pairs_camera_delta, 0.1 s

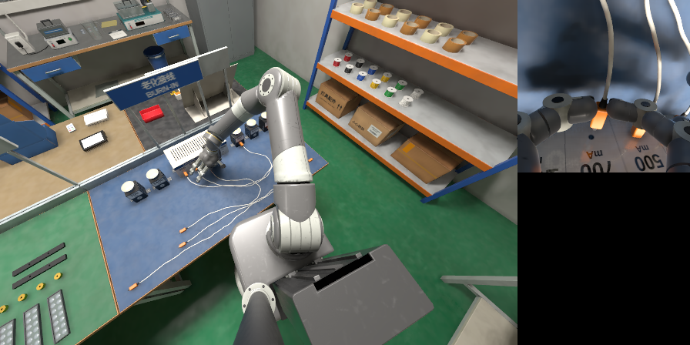R -294 -25 1016, -33 50 80, -65 49 -58, 8, tips 0 -19 158, 30 94 176, 0 13 160, -30 94 176. Base. Camera 1698, 0 -50 -86

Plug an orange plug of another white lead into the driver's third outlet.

position x=+1 y=+0 z=-1 rotation rx=+0.2 ry=-0.1 rz=+0.2 grip=-8 thumb thumb_x=+0 thumb_y=+7 thumb_z=-3 index index_x=+0 index_y=-2 index_z=+1 middle middle_x=+0 middle_y=-10 middle_z=-4 ring ring_x=+0 ring_y=-2 ring_z=+1 | base forward=+0 left=+0 turn_left=+0.0
